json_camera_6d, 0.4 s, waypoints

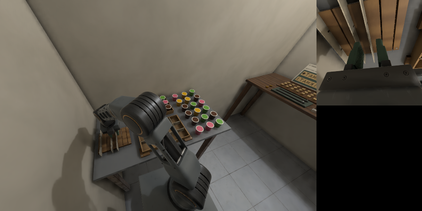R -277 173 665, 0 71 70, 94 -23 24, 30. Camera 662, 0 -72 -70
{"arm": {"position": [-0.277, 0.173, 0.665], "rotation": [-0.338, -0.660, 0.671, 0.941, -0.234, 0.243], "gripper": 0.030}}

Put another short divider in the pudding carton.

{"arm": {"position": [-0.277, 0.195, 0.687], "rotation": [-0.337, -0.656, 0.675, 0.941, -0.234, 0.243], "gripper": 0.022}}
